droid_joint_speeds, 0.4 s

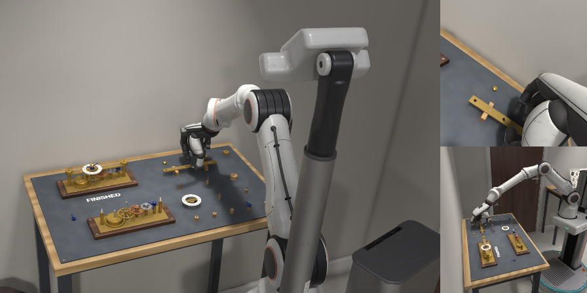R joints 26 43 79 11 26 -31, 770 -291 24, 0 1 -100, 96 -27 0, 13, tips 24 42 155, 25 91 157, 9 61 105, -14 57 94, -30 56 84. Torso joints 537. Base. Camera -537 833 1067, 63 -60 -49, -66 -75 8

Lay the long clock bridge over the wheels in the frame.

[0.00, 0.01, 0.00, 0.00, -0.01, 0.01, 0.90, 0.000, 0.000, 0.000, 0.000, 0.000, 0.000, 0.000, 0.000, 0.000, 0.000, 0.000, 0.000, 0.000, 0.000, 0.000, 0.000, 0.000, 0.000, 0.000]
